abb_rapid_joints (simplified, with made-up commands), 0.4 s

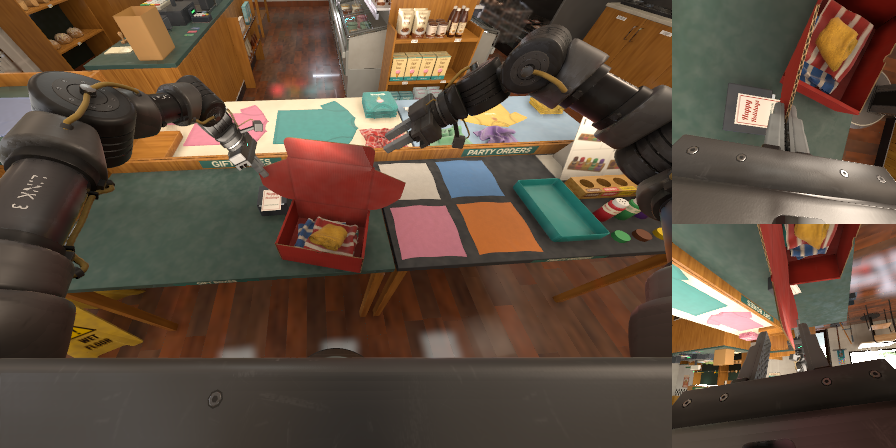R joints 91 40 -79 91 -58 15 66, 626 -138 1221, 22 67 -70, -97 19 -13, 36. L joints 96 19 -130 48 -42 47 -130, 698 238 1055, 2 -42 -91, -100 -6 0, 3. Torso joints 878. Base. Head 0 54. Camera 123 0 1563, 58 0 -81, 0 -100 0
T_ROB_R: MoveAbsJ [91.2,39.7,-78.8,91.2,-58.3,15.1,65.8], v10, fine, tool0;
T_ROB_R: g_MoveTo 36.0;
T_ROB_L: MoveAbsJ [96.0,19.4,-129.6,48.0,-42.5,47.2,-129.7], v10, fine, tool0;
T_ROB_L: g_MoveTo 2.6;
Set_torso [877.5];
Set_base [0.0,0.0,0.0];
Set_head [0.0,54.4];

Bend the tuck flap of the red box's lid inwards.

T_ROB_R: MoveAbsJ [88.6,36.2,-79.8,88.1,-55.6,12.6,63.3], v100, fine, tool0;
T_ROB_L: MoveAbsJ [96.0,19.4,-129.5,48.0,-42.5,46.9,-129.5], v10, fine, tool0;
T_ROB_L: g_MoveTo 4.3;
Set_head [-0.1,54.4];
